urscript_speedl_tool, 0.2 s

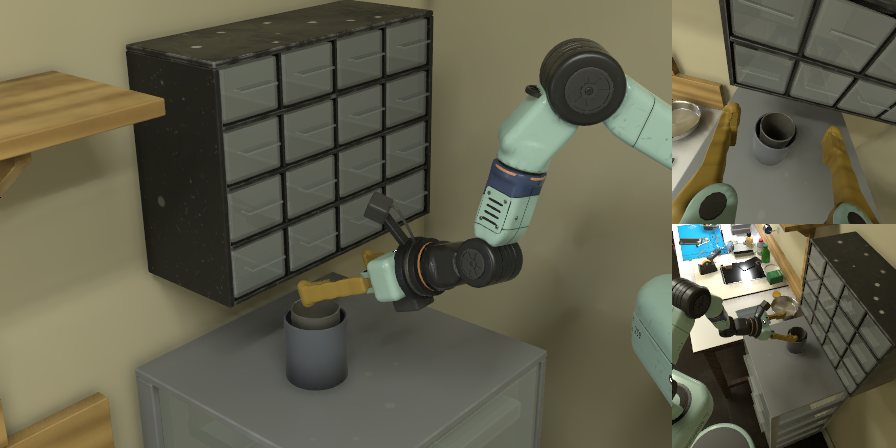R -2 498 1040, -68 37 63, 68 0 74, 100. Camera 1531, -1 38 92, 100 2 0

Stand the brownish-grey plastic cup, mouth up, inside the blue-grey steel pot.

speedl(in_tool([0.033, 0.001, -0.108, 0.00, 0.00, 0.00]), a=5)
rq_move(0)
